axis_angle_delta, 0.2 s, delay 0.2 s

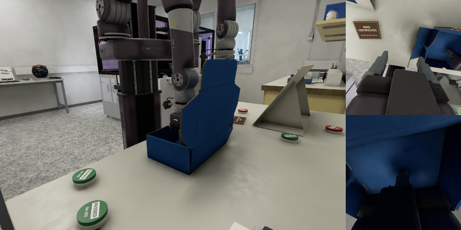R 399 -117 15, 0 0 -100, 27 -96 0, 0. L 346 127 174, -1 -1 -100, 25 -97 1, 80. Base. Camera 809 -464 283, -77 57 -28, 59 80 -2

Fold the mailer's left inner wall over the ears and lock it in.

right position: -0.1 0.0 -0.7; rotation: 0.17 0.65 0.74 0.2; gripper: 0.0
left position: -1.0 3.8 -5.6; rotation: 1.00 -0.04 0.07 0.5
base: 0.0 0.0 0.0
